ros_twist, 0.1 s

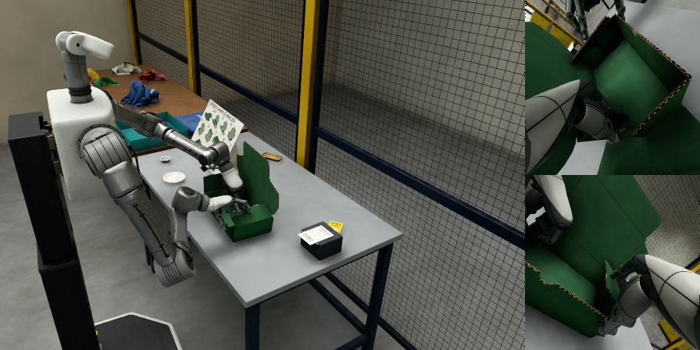R 521 -63 90, 46 -18 -87, 88 -1 47, 93, tips 10 -2 135, 25 106 137, 7 107 136, -11 44 68. L 608 153 33, 19 18 -97, -19 97 14, 0, tips 18 -40 121, 20 -55 120, 7 -49 64, -11 -46 60. Base. Camera -28 -1387 1063, 39 79 -48, 90 -44 2

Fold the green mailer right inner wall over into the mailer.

right_twist: {linear: {x: 0.006, y: 0.002, z: -0.034}, angular: {x: -0.21, y: 0.49, z: -0.14}}
right_gripper: {position: 0.082}
right_thumb: {thumb_x: 0.000, thumb_y: 0.013, thumb_z: 0.001}
right_index: {index_x: 0.000, index_y: 0.000, index_z: 0.000}
right_middle: {middle_x: 0.000, middle_y: -0.012, middle_z: 0.000}
right_ring: {ring_x: 0.000, ring_y: 0.000, ring_z: 0.000}
left_twist: {linear: {x: 0.000, y: 0.000, z: 0.000}, angular: {x: 0.00, y: 0.00, z: 0.00}}
left_gripper: {position: 0.000}
left_thumb: {thumb_x: 0.000, thumb_y: 0.000, thumb_z: 0.000}
left_index: {index_x: 0.000, index_y: 0.000, index_z: 0.000}
left_middle: {middle_x: 0.000, middle_y: 0.000, middle_z: 0.000}
left_ring: {ring_x: 0.000, ring_y: 0.000, ring_z: 0.000}
cmd_vel: {linear: {x: 0.000, y: 0.000}, angular: {z: 0.00}}
